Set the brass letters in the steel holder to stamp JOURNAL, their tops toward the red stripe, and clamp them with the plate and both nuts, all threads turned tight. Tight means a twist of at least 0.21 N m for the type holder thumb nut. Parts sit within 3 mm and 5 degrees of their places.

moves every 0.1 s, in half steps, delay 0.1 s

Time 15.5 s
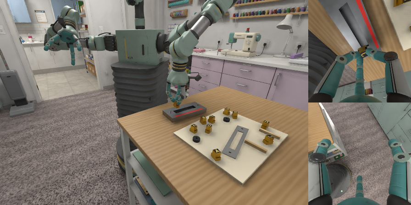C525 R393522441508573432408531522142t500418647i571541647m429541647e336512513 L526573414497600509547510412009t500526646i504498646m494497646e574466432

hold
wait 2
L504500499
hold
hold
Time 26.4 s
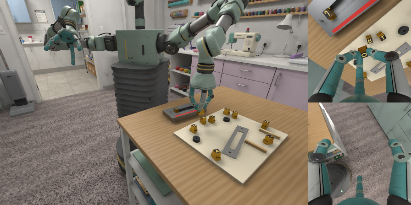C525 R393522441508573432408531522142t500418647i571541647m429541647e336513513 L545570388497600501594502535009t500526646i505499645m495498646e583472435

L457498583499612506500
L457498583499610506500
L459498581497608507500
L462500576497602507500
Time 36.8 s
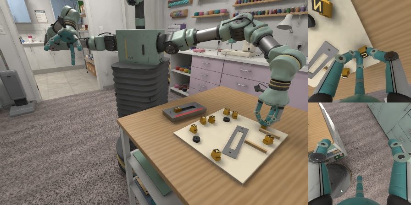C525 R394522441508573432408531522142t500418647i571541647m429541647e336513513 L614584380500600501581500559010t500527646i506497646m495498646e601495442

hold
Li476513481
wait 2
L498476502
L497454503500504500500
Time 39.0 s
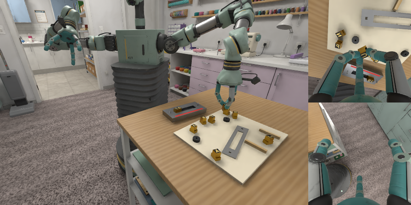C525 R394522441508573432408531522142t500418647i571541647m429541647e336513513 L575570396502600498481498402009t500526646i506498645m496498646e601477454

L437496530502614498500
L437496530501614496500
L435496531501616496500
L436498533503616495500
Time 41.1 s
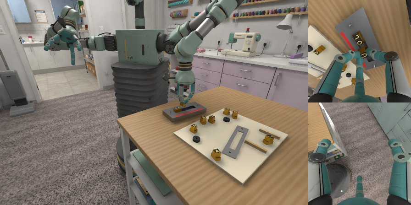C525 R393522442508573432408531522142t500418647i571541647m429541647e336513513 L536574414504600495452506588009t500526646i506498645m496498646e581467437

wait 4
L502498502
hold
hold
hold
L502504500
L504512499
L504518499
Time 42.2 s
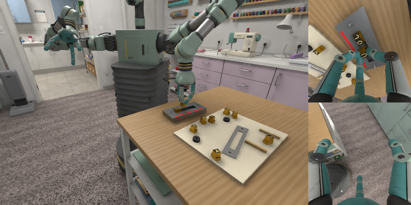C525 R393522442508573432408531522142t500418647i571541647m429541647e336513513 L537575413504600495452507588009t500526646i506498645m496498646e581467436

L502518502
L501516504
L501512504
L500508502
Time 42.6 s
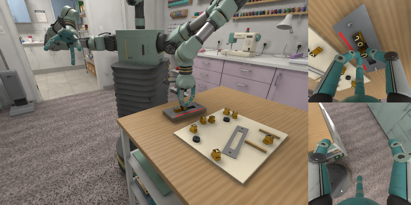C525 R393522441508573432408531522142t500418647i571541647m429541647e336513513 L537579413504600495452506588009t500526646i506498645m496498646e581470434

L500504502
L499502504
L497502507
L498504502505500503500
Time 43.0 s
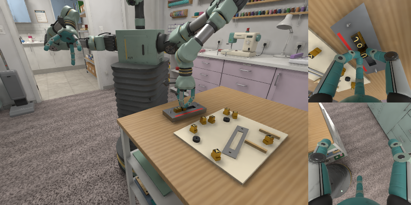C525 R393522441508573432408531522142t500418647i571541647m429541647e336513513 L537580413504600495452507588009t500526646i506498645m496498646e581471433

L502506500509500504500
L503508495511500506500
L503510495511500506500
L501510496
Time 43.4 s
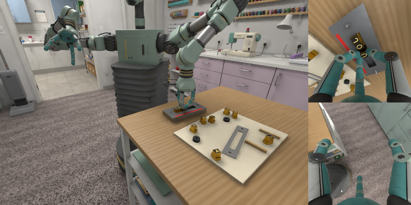C525 R393522441508573432408531522142t500418647i571541647m429541647e336513513 L537582413502600501452500588009t500526646i506498645m496498646e582472433

L498508498
L498504498
L498502498500500500500
hold
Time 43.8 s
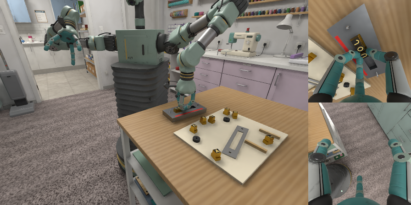C525 R393522442508573432408531522142t500418647i571541647m429541647e336513513 L537584413500600503452498588009t500526646i506498645m496498646e581474431

hold
L500500500
hold
hold
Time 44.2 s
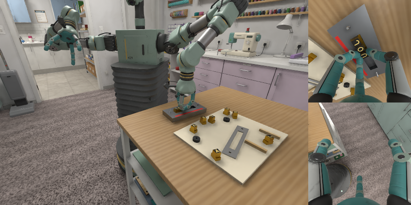C525 R393522442508573432408531522142t500418647i571541647m429541647e336513513 L536584413500600503452497588009t500526646i506498645m496498646e581474431

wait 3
L500500502t500489496i487507491m513507491
Lt500499500i499500500m501500500
L498498502t500502500i501499500m499499500
L499494504t500503500i502499500m498499500
L501478504t500503499i503499499m497499499
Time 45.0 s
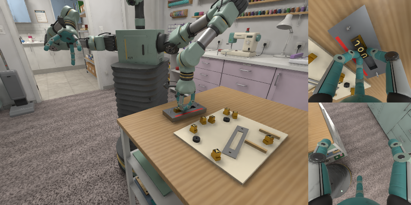C525 R393522441508573432408531522142t500418647i571541647m429541647e336513513 L536584412500600503452497588013t500528646i508496646m494496647e581474431

L503456503500496500500t500508500i510495500m490495500
L506432499500478500500t500511501i519489501m478487500
L508422492500456500500t500507501m481489501
L515442484500426498500t500501500
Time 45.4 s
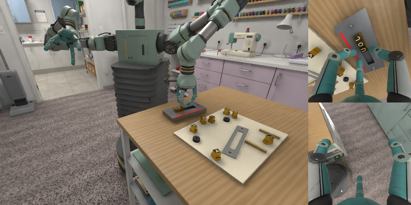C525 R393522441508573432408531522142t500418647i571541647m429541647e336513513 L537575412500600503445497584039t500538647i520490646m481489646e583470435

L520470479499402496500t500496500i505496500
L523492476499388496500t500494500
L525498474499386496500
L525498476498386498500
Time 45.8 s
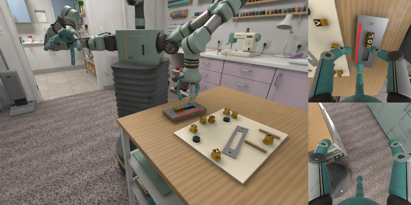C525 R393522441508573432408531522142t500418647i571541647m429541647e336513513 L540570408500600503407499536049t500534647i527484647m472484647e585468440

L523498476498386498500
L523498476498384498500
L523498476499384496500
L525498476499384496500
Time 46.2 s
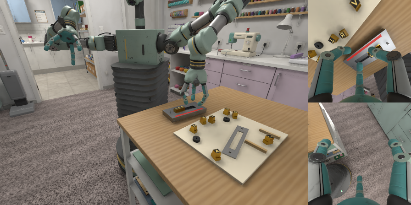C525 R394522442508573432408531522142t500418647i571541647m429541647e336513513 L545570403500600502407500463048t500532647i528484647m472484647e587469441

L525498476500386498500
L523498476498386498500
L523498476498386498500
L523500476498386498500
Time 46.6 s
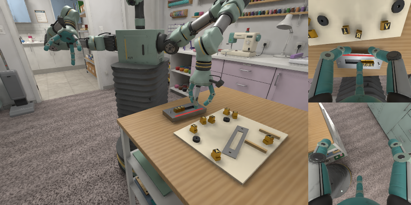C525 R394522441508573432408531522142t500418647i571541647m429541647e336513513 L549570398500600501457501410048t500532647i528484647m472484647e587469441

L521506477498392498500
L516520482498416498500
L512534489500444500500
L505534497500472500500
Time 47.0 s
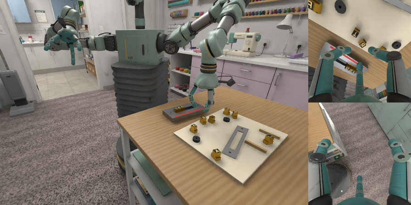C525 R394522441508573432408531522142t500418647i571541647m429541647e336513513 L553573394500600500519500402048t500532647i528484647m472484647e586470439

L502522500
L500508502
hold
hold
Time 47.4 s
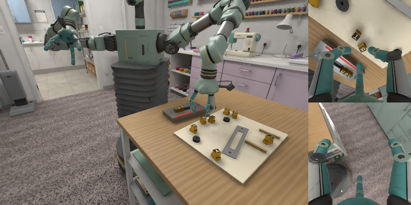C525 R394522441508573432408531522142t500418647i571541647m429541647e336513513 L554577393500600500527500404048t500532647i528484647m472484647e586472437

hold
L500498502
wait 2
L501512504
L501526506500502500500
L501534506
L501530504
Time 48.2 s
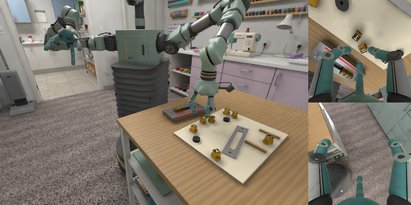C525 R393522442508573432408531522142t500418647i571541647m429541647e336513513 L554579394500600500526500403048t500532647i528484647m472484647e586474436

L503518503
hold
hold
Lt500496500i496502500m504502500
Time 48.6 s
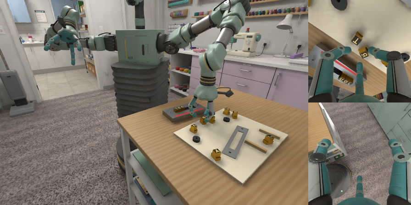C525 R394522441508573432408531522142t500418647i571541647m429541647e336513513 L554584394500600501525501403048t500532647i528484647m472484647e586476434

L498498502t500495500i496503500m505503500
Lt500495500i496503500
Lt500498500i495503500m505503500
Lt500501500i495502500m505503500
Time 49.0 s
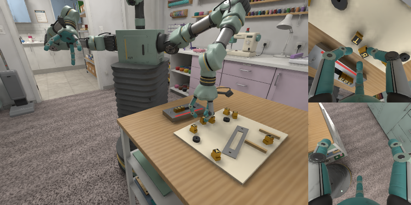C525 R394522441508573432408531522142t500418647i571541647m429541647e336513513 L554584394500600500525500403040t500528647i524486647m476486647e586476434

Li495502500m505503500
Li495503500m505503500
Li496503500m505503500
Li495503500m505503500
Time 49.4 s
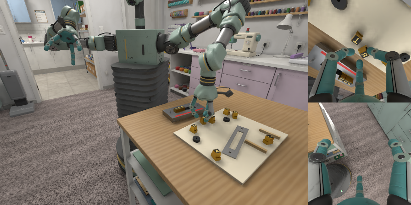C525 R394522441508573432408531522142t500418647i571541647m429541647e336513513 L554584394500600500525500403032t500530647i519489647m482489647e586476434

Li495503500m505503500
Li495503500m505503500
Li495503500m505503500
Li495503500m505503500
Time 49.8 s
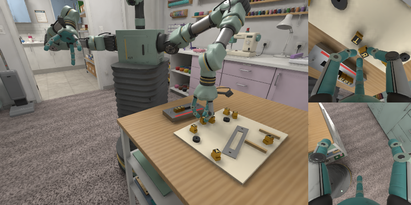C525 R394522441508573432408531522142t500418647i571541647m429541647e336513513 L554584394500600500525500403024t500530647i513492647m487493647e586476434

Li495503500m505503500
Li495503500m506503500
Li495503499m505503499
Lt500495499i495503497m505503497
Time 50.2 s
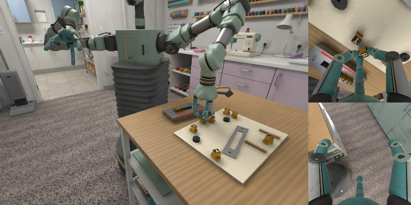C525 R394522441508573432408531522142t500418647i571541647m429541647e336513513 L554584394500600500525500403015t500529647i508496647m493496647e586476434

Lt500486496i485508490m515508490
Lt500479492i477513482m523513482
Lt500478490i474514479m526515478
L500496502t500478490m526515478
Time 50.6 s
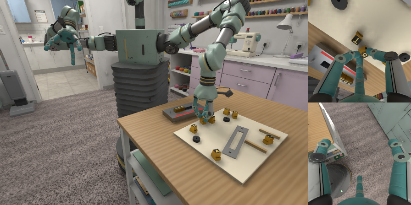C525 R394522441508573432408531522142t500418647i571541647m429541647e336513513 L554584394500600501525500403010t500526646i506497646m495497647e586476434

hold
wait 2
L500480502
L499458504
L493432514500498502500
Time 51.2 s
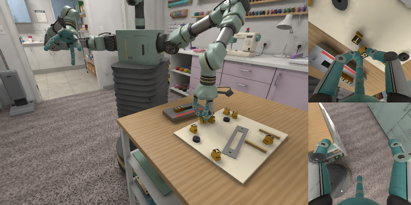C525 R394522441508573432408531522142t500418647i571541647m429541647e336513513 L554582394500600501526501403009t500525646i505497646m495497646e586476434

L483420533502494502500
L465438563505486503500
L450466589507480503500
L443490603507476505500
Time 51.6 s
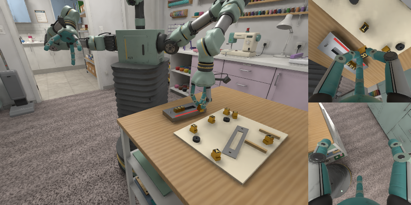C525 R394522442508573432408531522142t500418647i571541647m429541647e336512513 L550571402499600502531502405009t500525646i505497646m495497646e587468441

L444500598507476505500
L458510577507482505500
L471520554505488503500
L486520528
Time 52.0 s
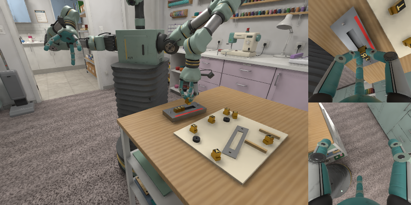C525 R393522442508573432408531522142t500418647i571541647m429541647e336513513 L540571418496600506544507410009t500525646i505497646m495497646e586465444

L494516511
hold
hold
hold
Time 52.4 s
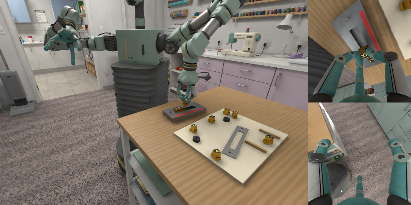C525 R394522441508573432408531522142t500418647i571541647m429541647e336513513 L539574420495600506545508411009t500525646i505497646m495497646e585466441

hold
hold
L500498502
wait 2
L500504502
L500512502500498500500
L500518502
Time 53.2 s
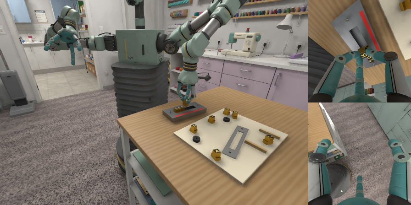C525 R393522442508573432408531522142t500418647i571541647m429541647e336513513 L539575420495600506545508411009t500525646i505497646m495497646e585466441

L500518502
L500516502
L501512504
L500508502
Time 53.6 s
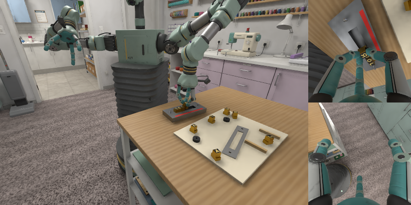C525 R393522441508573432408531522142t500418647i571541647m429541647e336513513 L539579420495600507546508411009t500525646i505497646m495497646e585469439

L500504502
L502502500
L504502499498500498500
L502504500495500497500
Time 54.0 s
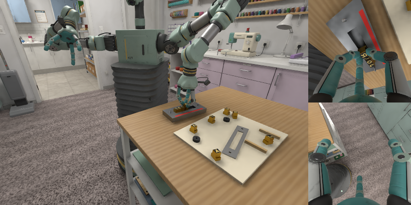C525 R393522441508573432408531522142t500418647i571541647m429541647e336513513 L539580420495600506546508411009t500525646i505497646m495497646e585470438

L499506504490500494500
L497508507489500494500
L497510507489500494500
L497510505e482502484
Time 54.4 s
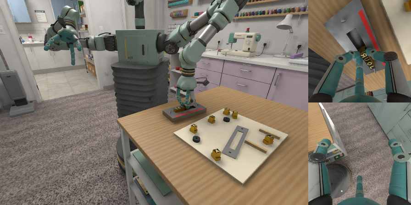C525 R393522442508573432408531522142t500418647i571541647m429541647e336513513 L539582420498600501546502411009t500525646i505497646m495497646e583469436

L496508501
L496504501
L496500499
hold
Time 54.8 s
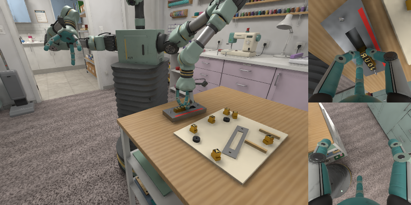C525 R393522441508573432408531522142t500418647i571541647m429541647e336513513 L538584420499600499546499411009t500525646i505497646m495497646e581470434

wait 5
Lt500489496i486508491m514508491
Lt500501500i499500500m501500500
L500498500t500501500i501499500m499499500
L502496500t500502500i502499500m498499500
L502484500t500503500i503499499m497499499
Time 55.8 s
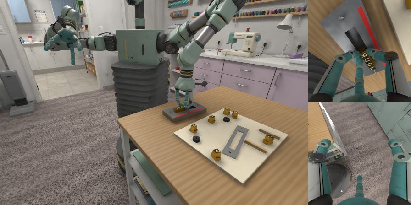C525 R393522442508573432408531522142t500418647i571541647m429541647e336513513 L538584420499600499546499411012t500527646i507496647m494496647e580470433

L500468502t500508500i510495500m490495500
L500448502t500513500i522488499m478488499
L499436504t500508500
L499440504t500502500i512493500m487493500
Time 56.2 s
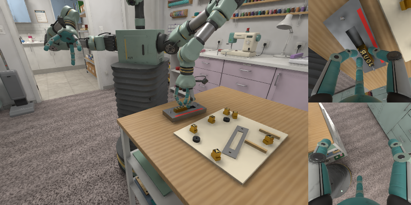C525 R393522441508573432408531522142t500418647i571541647m429541647e336513513 L538579420499600499546499411031t500535647i516491646m485491647e581466437

L499454504t500496500
L501474504t500494500
Lt500495500
hold
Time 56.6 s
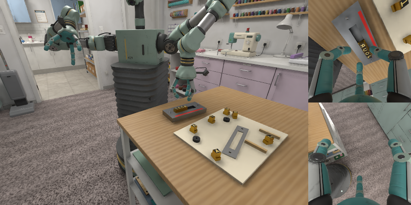C525 R393522442508573432408531522142t500418647i571541647m429541647e336513513 L537570420499600499546499411051t500535647i528484646m472484647e582460443

hold
hold
B503497500
B511487500
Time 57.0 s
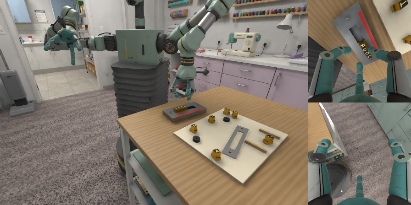C525 R393522441508573432408531522142t500418647i571541647m429541647e336513513 L537570420499600499546499411049t500532647i528484646m472484647e582460443

B520475500
B526468500
L487496499 B527469500
B520476500
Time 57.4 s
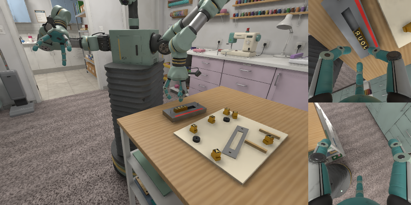C525 R380522437508573433408531522142t500418647i571541647m429541647e326513510 L524570415499600499546499411049t500532647i528484646m472484647e570460439

B509488500
hold
hold
hold
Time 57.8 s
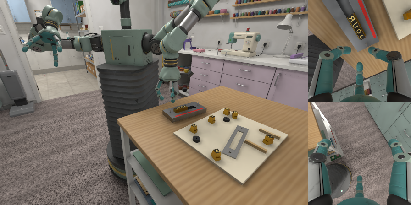C525 R375522435508573432408531522142t500418647i571541647m429541647e318512506 L519570414499600499546499411049t500532647i528484646m472484647e564460437

hold
hold
hold
hold
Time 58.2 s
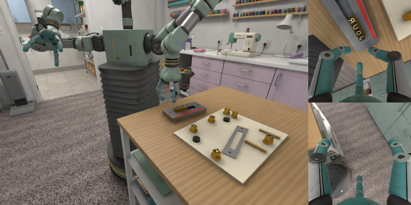C525 R375522434508573433408531522142t500418647i571541647m429541647e318513507 L519570413500600499546499411049t500532647i528484646m472484647e563460437

hold
hold
hold
hold
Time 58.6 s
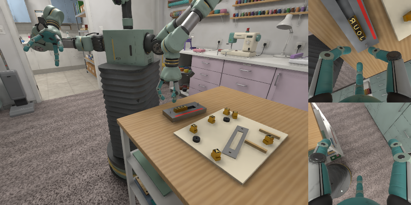C525 R375522435508573432408531522142t500418647i571541647m429541647e318513507 L519570414499600499546499411049t500532647i528484646m472484647e563460437

L518498498500482500500
L540498495500462500500
L573498488500434500500
L597498483500412500500
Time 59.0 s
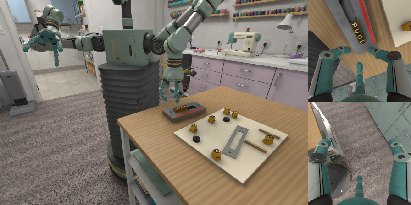C525 R375522435508573432408531522142t500418647i571541647m429541647e318513507 L523570413499600499559500419049t500532647i528484646m472484647e566461439

L612498479500394500500e552514558
L618498478502388500500e543510554
L620496477502386500500e533508546
L621496475502386500500e527508537
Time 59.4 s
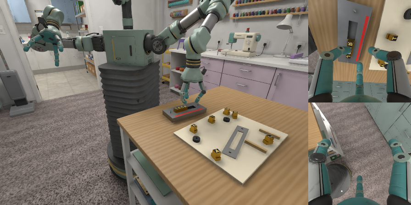C525 R375522435508573432408531522142t500418647i571541647m429541647e318513507 L544570409499600500596501474049t500532647i528484646m472484647e576464450

L622498477500386500500
L620498477502386498500
L620498477502386498500
L620498477502386498500
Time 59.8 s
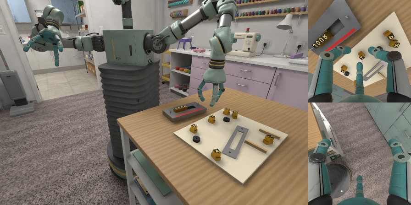C525 R375522435508573432408531522142t500418647i571541647m429541647e318513507 L567570404499600500589501546049t500532647i528484646m472484647e581466457

L618502478500388498500
L610506480500394498500
L585522485500420498500
L554534492500450498500
